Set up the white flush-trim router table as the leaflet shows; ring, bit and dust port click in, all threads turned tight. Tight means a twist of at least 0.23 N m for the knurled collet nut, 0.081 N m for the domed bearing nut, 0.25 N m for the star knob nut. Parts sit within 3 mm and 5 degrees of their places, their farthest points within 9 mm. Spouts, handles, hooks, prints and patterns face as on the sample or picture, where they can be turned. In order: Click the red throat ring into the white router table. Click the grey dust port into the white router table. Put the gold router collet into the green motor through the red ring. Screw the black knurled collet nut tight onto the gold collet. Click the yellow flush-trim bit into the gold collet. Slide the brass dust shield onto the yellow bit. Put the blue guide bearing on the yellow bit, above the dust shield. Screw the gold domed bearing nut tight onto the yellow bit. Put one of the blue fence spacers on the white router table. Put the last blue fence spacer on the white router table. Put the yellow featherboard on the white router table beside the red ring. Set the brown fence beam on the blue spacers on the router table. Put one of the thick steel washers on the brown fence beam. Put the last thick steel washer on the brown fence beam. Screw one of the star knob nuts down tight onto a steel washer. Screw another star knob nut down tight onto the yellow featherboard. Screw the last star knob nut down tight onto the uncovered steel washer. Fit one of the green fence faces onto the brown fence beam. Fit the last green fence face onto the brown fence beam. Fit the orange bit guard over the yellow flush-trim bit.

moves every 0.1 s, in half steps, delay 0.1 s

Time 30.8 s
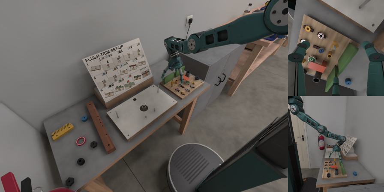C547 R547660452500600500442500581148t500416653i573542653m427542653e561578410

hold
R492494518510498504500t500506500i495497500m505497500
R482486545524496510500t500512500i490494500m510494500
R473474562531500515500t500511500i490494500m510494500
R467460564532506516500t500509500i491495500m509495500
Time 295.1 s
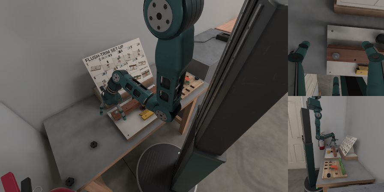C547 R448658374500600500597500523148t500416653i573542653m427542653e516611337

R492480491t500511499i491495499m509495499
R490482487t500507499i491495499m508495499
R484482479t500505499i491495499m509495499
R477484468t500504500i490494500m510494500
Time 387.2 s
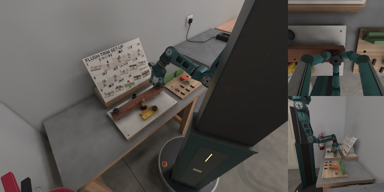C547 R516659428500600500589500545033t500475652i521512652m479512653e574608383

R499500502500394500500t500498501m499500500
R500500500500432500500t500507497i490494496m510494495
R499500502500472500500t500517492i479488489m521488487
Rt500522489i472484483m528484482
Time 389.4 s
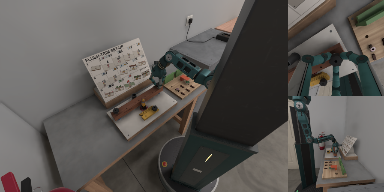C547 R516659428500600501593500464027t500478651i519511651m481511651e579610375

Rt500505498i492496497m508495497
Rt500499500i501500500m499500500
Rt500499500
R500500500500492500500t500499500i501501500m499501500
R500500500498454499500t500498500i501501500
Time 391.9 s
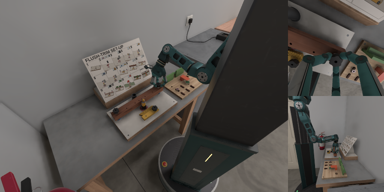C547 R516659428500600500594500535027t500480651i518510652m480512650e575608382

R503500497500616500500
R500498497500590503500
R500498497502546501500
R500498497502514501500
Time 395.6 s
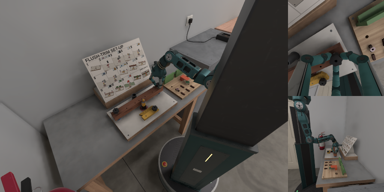C547 R516659428500600500593500464025t500478650i518510650m483510651e579610375

Rt500516492i476487485m528484481
Rt500508497i488493494m514492493
R499498502t500499500i499500500m501500500
Ri501500500m499500500
R499498502500492500500t500499500i501501500m499500500
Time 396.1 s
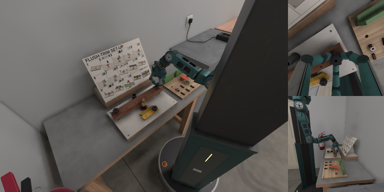C547 R516659428500600501593500464029t500477650i520511651m481511652e579610375

R499500502498454499500t500498499i501501499m499500499
R500500500498412499500t500497500i502501499m498501499
R502500501500390500500t500493501i506503500m492504499
R500500503499384502500t500497503i505503502m498501500
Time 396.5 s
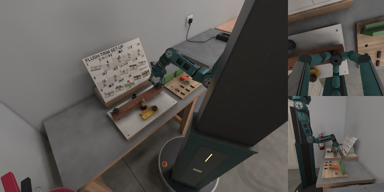C547 R516659428500600501599500514036t500473650i523513650m477513652e576609381

R500500500497382500500t500500502m498501500
R498500499497392500500i503502502m499501501
R498500499497432500500t500504501
R500500497499472502500t500504500
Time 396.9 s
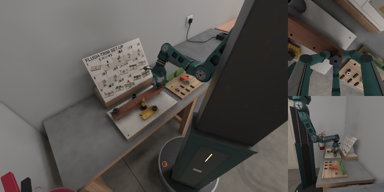C547 R516659428500600500566500575042t500473652i527516653m475515652e569605390

Rt500505500
R501498498t500505500
Rt500505500
Rt500504498i494497498m505497498
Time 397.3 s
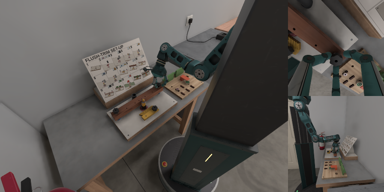C547 R516659428499600500564501577039t500478653i528516653m474515652e569605390

Rt500513493i482489492m518490492
Rt500521488i472484484m528484484
Rt500523487i474485485m527485484
Rt500520489i480488489m522487487
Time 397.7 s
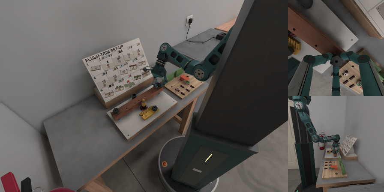C547 R516659428499600500564501577025t500481651i519511649m481511650e569605390

Rt500522488i478487487m524486485
Rm524485485
R502498504501514498500
R503498503501554498500m524485485
R503498503500594500500
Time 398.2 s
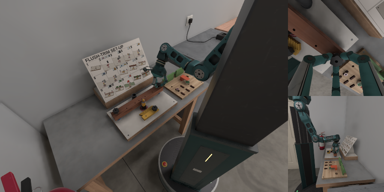C547 R516659428500600500570500571025t500481651i519511649m481511650e571606388

R503498503500612500500
R503498503500616500500
R503498500500616500500i478487487m524485485
R503498500502602501500i478487487m524485485
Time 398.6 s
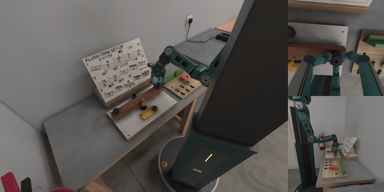C547 R516659428500600499600500491025t500481651i519511649m481511650e577609378

R503498500502562501500i478487487m524484485
Ri478487487m524484485
Ri478487487m524484484
Ri478486487m524484484
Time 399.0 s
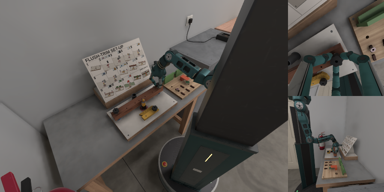C547 R516659428499600500594500465025t500481651i519511649m481511650e579610376

Rt500515493i485491493m516489491
Rt500504499i496498499m504497499
Rt500499500i501500500m499500500
R501500498500502500500t500499500
R501500498500490500500t500499499i501501499m499501499
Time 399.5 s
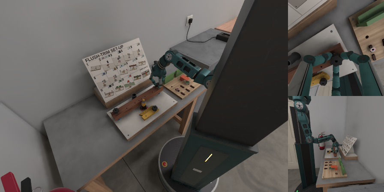C547 R516659428500600500594500465029t500478652i520512650m480512651e579610376

R501500498500448500500t500498499i502501499m498501499
R502500501500406500500t500492500i506504501m494503501
R500500500500388500500t500490500i507504502m493504502
R499500502500386500500t500497501i501500503m500500502
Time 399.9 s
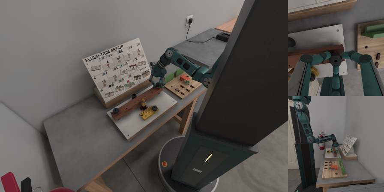C547 R516659428500600500596500529044t500469652i526515651m474515652e576608381

R499498502500386500500t500498501i499499502m502499502
R499498502499398502500t500499501m503498501
R499498502499440502500t500498500i496498500m504498500
Ri495497500m505497500
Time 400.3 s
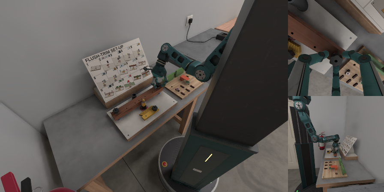C547 R516659428499600500564501577039t500468653i523513653m478513653e569605390

Rm505497500
Ri495497500m501500500
Ri495497500
Rt500503499i496498498m505497498
